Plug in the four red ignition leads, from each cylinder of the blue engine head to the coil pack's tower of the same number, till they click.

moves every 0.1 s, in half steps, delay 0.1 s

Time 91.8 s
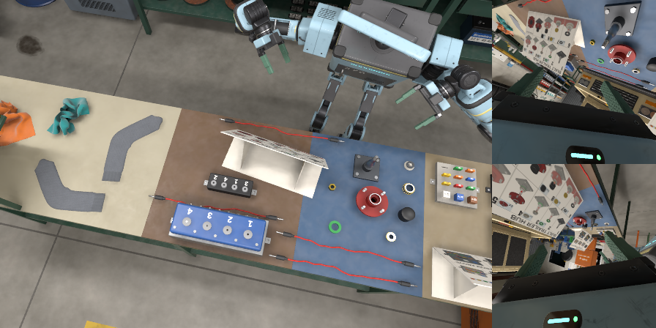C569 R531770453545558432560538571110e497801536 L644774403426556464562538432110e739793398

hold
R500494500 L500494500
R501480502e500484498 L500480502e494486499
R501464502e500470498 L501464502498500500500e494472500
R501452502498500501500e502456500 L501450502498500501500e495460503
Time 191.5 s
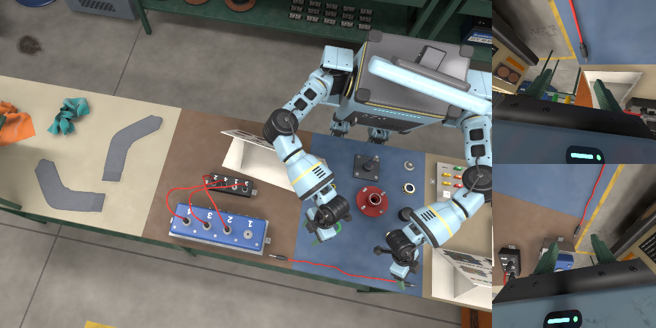C569 R553806297478595480540490409062e525745375 L644824262540579454567509574080e682753330

R494564466503484521500 L534546482493512478500e505546495
R495552478502488515500 L521542489494510482500e500540498
R497538489501492511500 L512532495497506489500
R499518496 L502514499
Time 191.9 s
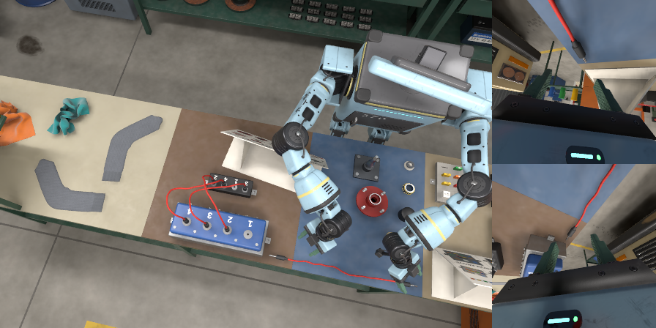C569 R552819291466592480550499413062e533751368 L651833259548570447574501568080e683763328

L500506502499502498500
L500500500
L500500500500500500500
L500504500502498500474
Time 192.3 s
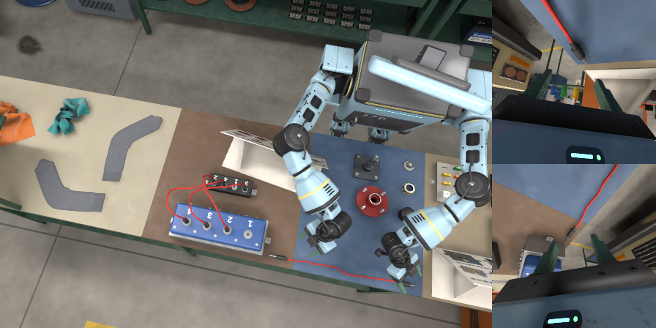C569 R552821291465591479551500414062e534752367 L651834258548569446575500567080e682765328

L503518497
L506534493
L505546495
L502550499e498544501
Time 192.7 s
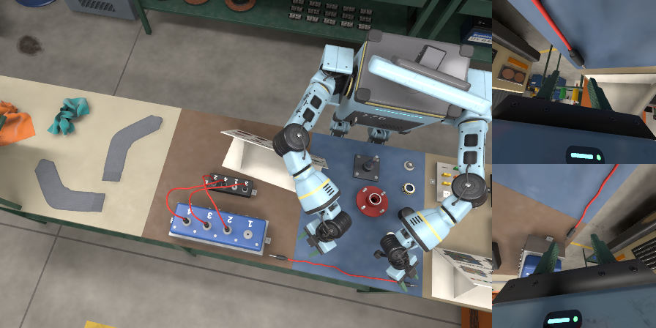C569 R552821291465592479551500414062e534752367 L652840258549570447574500567054e681768329

L500542500
L500532500
L499518498
L500514502
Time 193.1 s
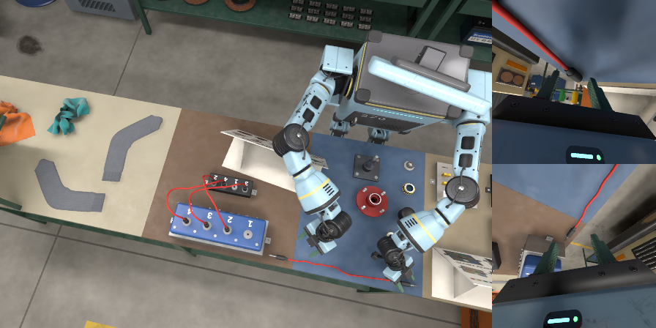C569 R552821290465591479551500414062e534752367 L652848257549570447574500567054e680775329

L500504500
R500500500
L500500500500500500460
L500500500500500500460
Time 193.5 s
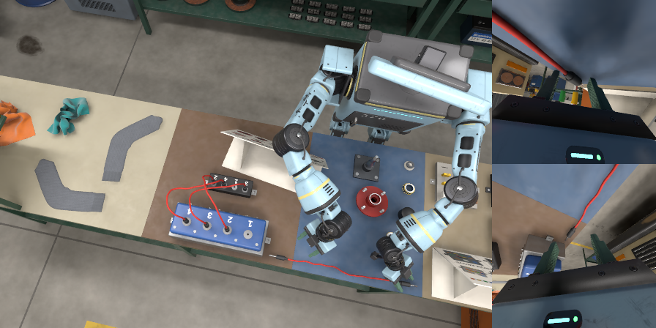C569 R552821290465591479551500414062e534752367 L652849258549570447574500567054e680777329

L500500500500500500460
L500500500500500500467
hold
hold
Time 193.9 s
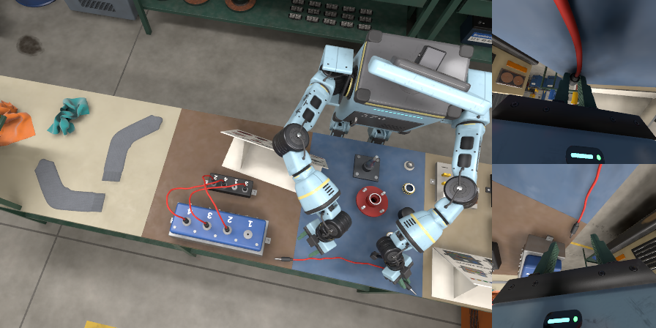C569 R552821291465592479551500414062e534752367 L652849258549570447574500567017e680777329

hold
hold
L503482511500494500500
L508462525500488500500
L510446540500484500500
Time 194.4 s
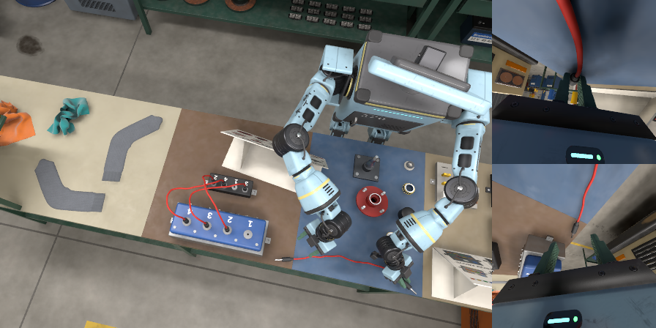C569 R552821290465592479551500414062e534752367 L652848259549569448573500569017e680776329

L513444553500480500500
L515442562500478500500
L516446568502478500500
L515452572502478499500e521458499
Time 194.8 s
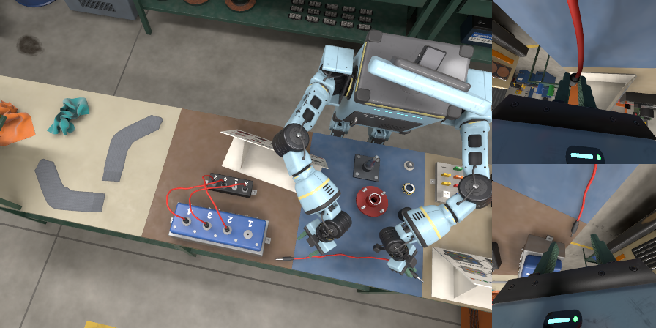C569 R552821291465592479551500414062e534752367 L655836269556569454563501578017e686766327

L516456574500478498500
L515460576500478498500
L515462578500478498500
L515466578500478500500e509460504
